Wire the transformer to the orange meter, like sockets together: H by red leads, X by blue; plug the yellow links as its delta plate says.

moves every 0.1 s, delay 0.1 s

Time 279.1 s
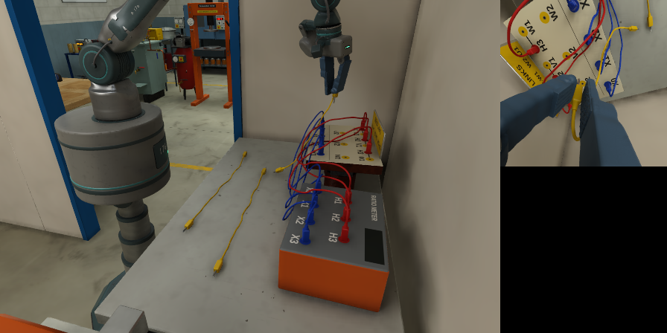C528 R559560479520597513443501582011e456472492

R525537532509503492500
R516545521506502495500
R508544513
R502536506
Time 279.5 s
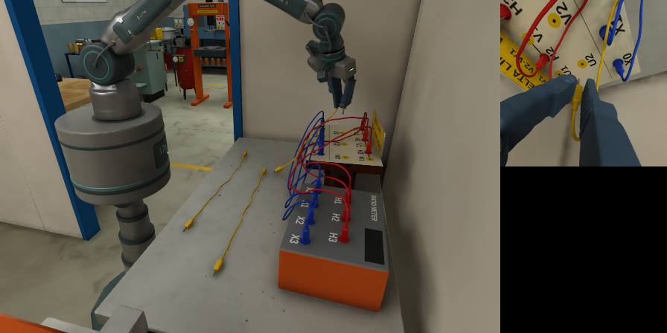C528 R569575490529593522447496584011e463478493

R500526503
R499516501
R499509501
R499504500
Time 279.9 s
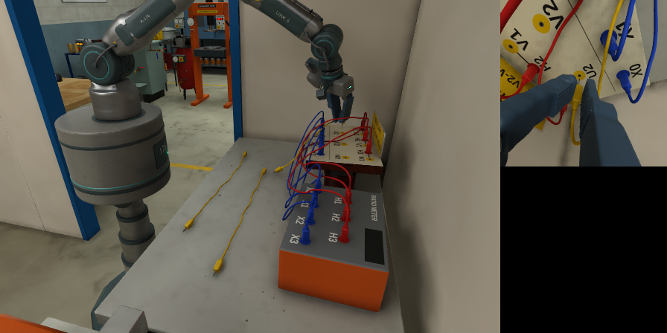C528 R570585491530593523447497584011e466483493

hold
hold
hold
R501503503
R503507505
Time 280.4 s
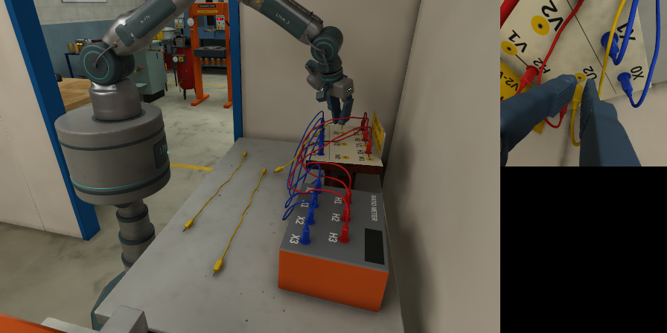C528 R570587491530593522447497584011e467484493

R504508506
R503506504
R500504502500500499500
R499504501
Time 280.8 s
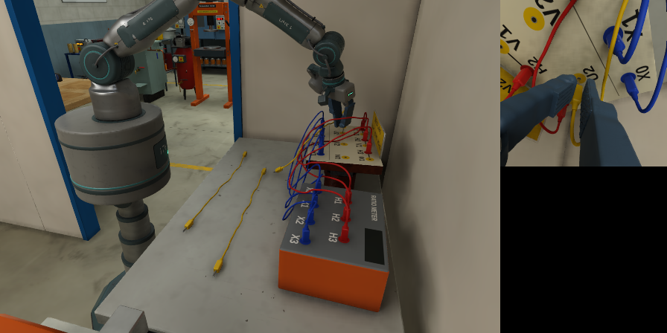C528 R572590492529593522447497584011e469486494

R499504500
R498505500
R498504500
hold
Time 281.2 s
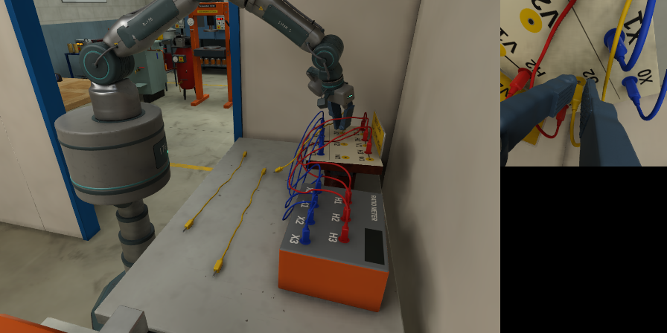C528 R571592492530593523447497584011e469487494

hold
hold
R499504501
R499509501
R499512501
